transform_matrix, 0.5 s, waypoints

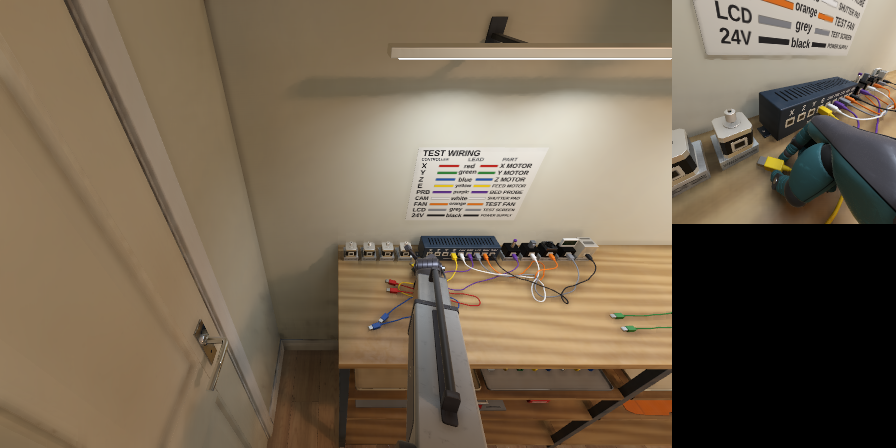R 672 -374 864, 49 14 -86, 27 -96 0, 0, tips 16 35 121, 16 62 122, 6 33 79, -8 29 71, -16 30 62. Base. Camera 35 145 1704, 74 -23 -64, -30 -95 0
matrix: 0.829 0.274 0.488 0.672 0.236 -0.962 0.139 -0.374 0.508 0.000 -0.862 0.864; gripper: 0.000; thumb: 0.016 0.035 0.121; index: 0.016 0.062 0.122; middle: 0.006 0.033 0.079; ring: -0.008 0.029 0.071; little: -0.016 0.030 0.062
base: 0.000 0.000 0.000

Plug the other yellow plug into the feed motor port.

matrix: 0.829 0.274 0.488 0.671 0.236 -0.962 0.139 -0.374 0.507 0.000 -0.862 0.867; thumb: 0.016 0.038 0.119; index: 0.016 0.059 0.121; middle: 0.007 0.032 0.072; ring: -0.008 0.028 0.066; little: -0.017 0.031 0.060
